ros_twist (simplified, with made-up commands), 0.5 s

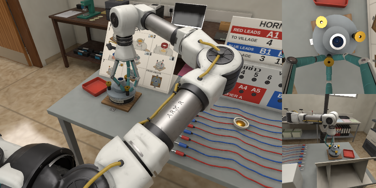R 590 -71 920, 0 0 -100, 68 -73 0, 20, tips 0 -16 199, 14 8 199, -14 8 199. Base. Camera 0 -333 1385, 75 25 -61, 32 -95 0

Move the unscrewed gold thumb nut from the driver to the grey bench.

twist: {linear: {x: 0.001, y: -0.001, z: 0.005}, angular: {x: 0.00, y: 0.00, z: 0.00}}
gripper: {position: 0.005}
thumb: {thumb_x: 0.000, thumb_y: -0.006, thumb_z: 0.002}
index: {index_x: 0.006, index_y: 0.004, index_z: 0.005}
middle: {middle_x: -0.005, middle_y: 0.005, middle_z: 0.004}
cmd_vel: {linear: {x: 0.000, y: 0.000}, angular: {z: 0.000}}
